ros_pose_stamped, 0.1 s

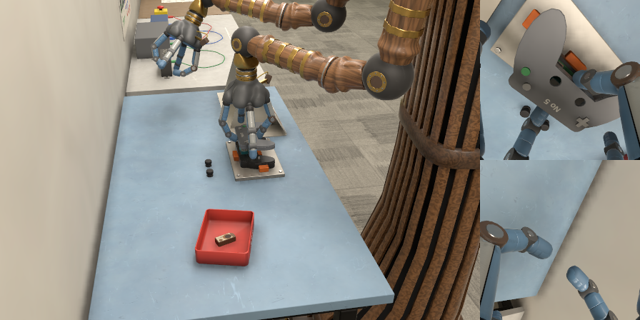R 711 -373 188, 48 31 -82, 88 -17 45, 33, tips 0 -26 163, 143 0 160, 0 26 163, -146 0 158. L 440 -84 87, 0 0 -100, -99 -16 0, 51, tips 0 36 178, 116 0 177, 0 -35 178, -116 0 177. Base. Camera 422 1212 740, 3 -87 -49, -100 -2 -2
right_pose: {position: {x: 0.7115, y: -0.3727, z: 0.1885}, orientation: {x: 0.706, y: 0.641, z: 0.297, w: 0.047}}
right_gripper: {position: 0.0330}
right_thumb: {thumb_x: 0.0000, thumb_y: -0.0264, thumb_z: 0.1629}
right_index: {index_x: 0.1432, index_y: -0.0002, index_z: 0.1601}
right_middle: {middle_x: 0.0000, middle_y: 0.0262, middle_z: 0.1628}
right_ring: {ring_x: -0.1459, ring_y: -0.0002, ring_z: 0.1575}
left_pose: {position: {x: 0.4399, y: -0.0835, z: 0.0868}, orientation: {x: -0.763, y: 0.647, z: -0.002, w: 0.001}}
left_gripper: {position: 0.0508}
left_thumb: {thumb_x: 0.0000, thumb_y: 0.0357, thumb_z: 0.1775}
left_index: {index_x: 0.1157, index_y: 0.0000, index_z: 0.1769}
left_middle: {middle_x: -0.0002, middle_y: -0.0347, middle_z: 0.1779}
left_ring: {ring_x: -0.1156, ring_y: 0.0000, ring_z: 0.1770}
base: {forward: 0.0000, left: 0.0000, turn_left: 0.000}

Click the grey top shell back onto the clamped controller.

right_pose: {position: {x: 0.7115, y: -0.3728, z: 0.1885}, orientation: {x: 0.706, y: 0.641, z: 0.297, w: 0.047}}
right_gripper: {position: 0.0329}
right_thumb: {thumb_x: 0.0000, thumb_y: -0.0263, thumb_z: 0.1637}
right_index: {index_x: 0.1470, index_y: -0.0002, index_z: 0.1565}
right_middle: {middle_x: 0.0000, middle_y: 0.0260, middle_z: 0.1620}
right_ring: {ring_x: -0.1459, ring_y: -0.0002, ring_z: 0.1576}
left_pose: {position: {x: 0.4397, y: -0.0829, z: 0.0812}, orientation: {x: -0.763, y: 0.647, z: -0.002, w: 0.001}}
left_gripper: {position: 0.0363}
left_thumb: {thumb_x: 0.0000, thumb_y: 0.0059, thumb_z: 0.1616}
left_index: {index_x: 0.1165, index_y: 0.0000, index_z: 0.1770}
left_middle: {middle_x: -0.0002, middle_y: 0.0075, middle_z: 0.1528}
left_ring: {ring_x: -0.1164, ring_y: 0.0000, ring_z: 0.1770}
base: {forward: 0.0000, left: 0.0001, turn_left: 0.000}
